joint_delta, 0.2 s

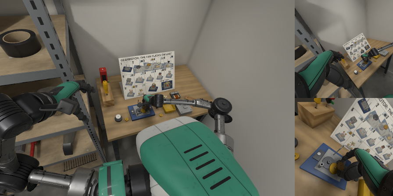R joints 102 37 -93 113 56 -75 74, 514 -31 50, 0 0 -100, 99 13 0, 55, tips 20 26 125, 23 68 127, 4 123 122, -14 121 116, -33 115 95. L joints 120 71 -28 112 115 -110 52, 275 253 458, 14 -36 -92, -96 17 -21, 90, tips 15 6 124, 21 -99 125, 4 -100 125, -12 -100 122, -28 -100 105. Torso joints 213. Base. Camera -24 163 850, 60 -21 -77, -21 -97 11

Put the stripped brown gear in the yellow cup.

R499499499500498501501485t503504500i500496499m500499500r500499500l500500501 L500500500499500500499501t500499500m500500500r500500500l500500500 B500500500
